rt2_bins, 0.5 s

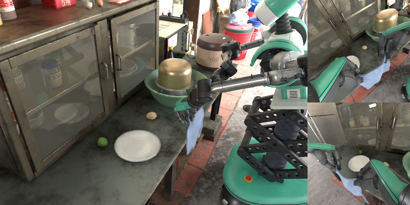R 352 368 216, -17 68 -71, 97 24 -1, 0, tips 15 37 126, 22 51 126, 4 49 127, -13 47 121, -28 49 109. L 352 478 221, -13 -23 -97, -97 24 7, 0, tips 16 -39 125, 23 -54 126, 3 -48 125, -12 -47 122, -27 -49 109. Camera 68 1288 841, 41 -73 -54, -87 -49 0

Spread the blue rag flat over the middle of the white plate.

0 120 128 129 121 126 122 255 128 128 128 128 128 128 128 128 128 128 128 128 128 128 128 122 134 124 126 127 157 255 128 128 128 128 128 128 128 128 128 128 128 128 128 128 128
